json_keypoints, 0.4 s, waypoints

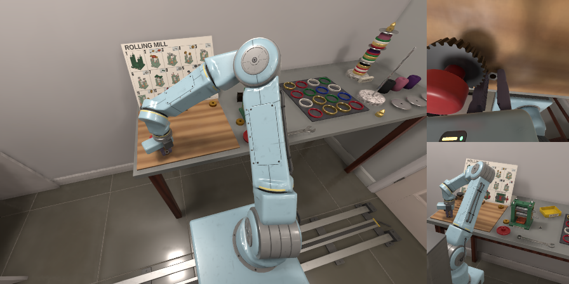R 437 245 22, 0 0 -100, 37 -93 0, 16. Base. Camera 14 166 557, 61 -16 -78, -25 -97 0
{"arm": {"points": [437.3, 245.3, 142.4, 430.5, 262.2, 22.4, 443.9, 228.5, 22.4]}, "base": [0.0, 0.0, 0.000]}

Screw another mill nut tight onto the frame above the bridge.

{"arm": {"points": [475.2, 133.2, 226.7, 474.3, 142.7, 106.7, 476.1, 122.7, 106.8]}}
